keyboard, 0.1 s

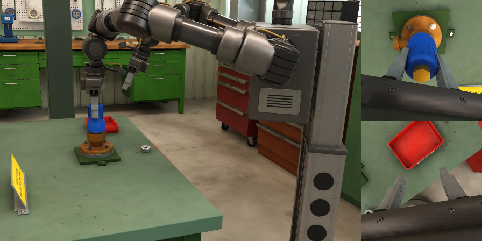R -203 317 1639, -40 92 2, 6 0 100, 60. L -265 350 1320, 0 100 0, 9 0 -100, 45. Base. Camera 499, 1 27 96, 100 -3 0

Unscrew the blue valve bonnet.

L> a1 s1 z15
